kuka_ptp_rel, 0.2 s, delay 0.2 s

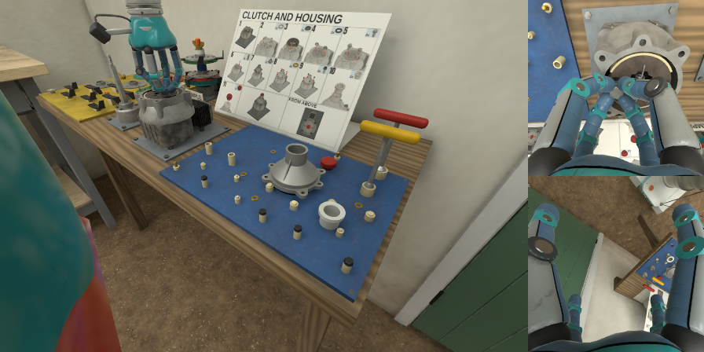R joints 121 70 -77 96 127 -109 -32, 383 -249 1301, 0 0 -100, 0 100 0, 126, tips 0 -73 123, 72 0 123, 0 72 123, -72 0 123. L joints 47 107 -72 103 -79 62 148, 325 583 938, 0 1 -100, -78 63 1, 10, tips 0 11 123, 11 0 123, 0 -12 123, -12 0 122. Torso joints 482. Base. Head 47 37. Camera 135 64 1089, 54 58 -61, 73 -68 0

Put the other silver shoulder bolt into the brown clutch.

L: PTP_REL {A1 0.07, A2 -0.36, A3 0.09, A4 -0.65, A5 0.07, A6 0.24, A7 -0.29}
L: GRIP(0.0)
